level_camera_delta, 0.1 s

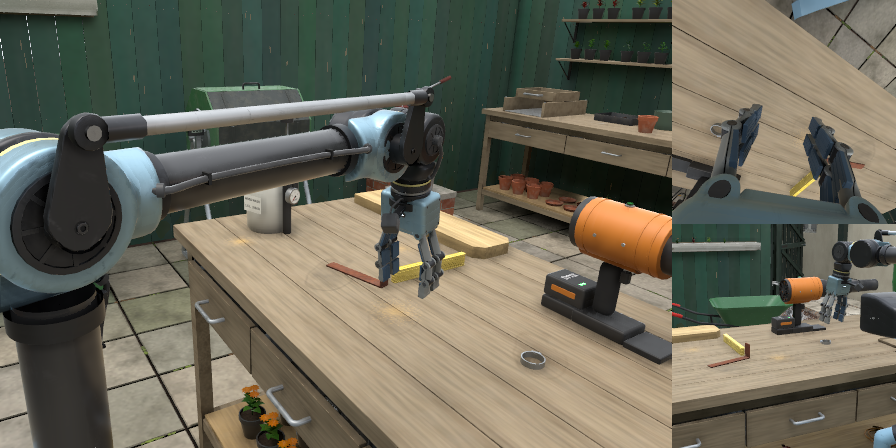R 137 393 875, 7 99 16, -75 -5 66, 70. Camera 1454, 1 33 94, 100 -3 0

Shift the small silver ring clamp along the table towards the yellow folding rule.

R553517500502483496499
